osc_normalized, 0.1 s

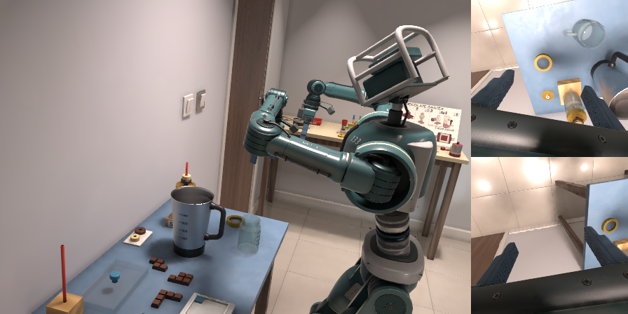R 336 -399 296, 8 15 -99, -12 98 14, 98. L 413 -56 293, 10 1 -100, 36 93 4, 99. Base. Camera 108 1249 745, 28 -90 -33, -94 -33 10

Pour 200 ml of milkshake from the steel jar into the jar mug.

[0.059, 0.070, -0.119, 0.055, -0.045, 0.077, -0.66, 0.011, 0.062, 0.052, 0.037, -0.049, -0.197, -0.71, 0.000, 0.000, 0.000]
